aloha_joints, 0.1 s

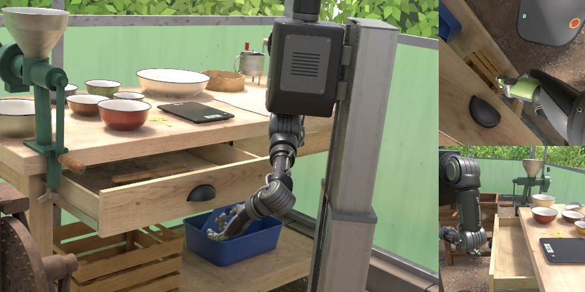R joints -5 18 95 94 131 -103 -59, 213 -41 728, 82 -57 0, 0 0 -100, 0, tips 65 57 95, 23 71 112, 6 43 83, -16 89 108, -33 91 92. Torso joints 815. Camera 186 1542 1379, 2 -96 -28, -100 -5 8
[-0.087, 0.320, 1.665, 1.634, 2.291, -1.806, -1.030, 0.00, 0.065, 0.057, 0.095, 0.023, 0.071, 0.112, 0.006, 0.043, 0.083, -0.016, 0.089, 0.108, -0.033, 0.091, 0.092, 0.815]

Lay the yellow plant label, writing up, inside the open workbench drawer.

[-0.087, 0.319, 1.665, 1.633, 2.291, -1.806, -1.030, 0.68, 0.020, -0.001, 0.113, 0.018, 0.100, 0.109, 0.007, 0.049, 0.074, -0.012, 0.046, 0.065, -0.026, 0.043, 0.061, 0.815]
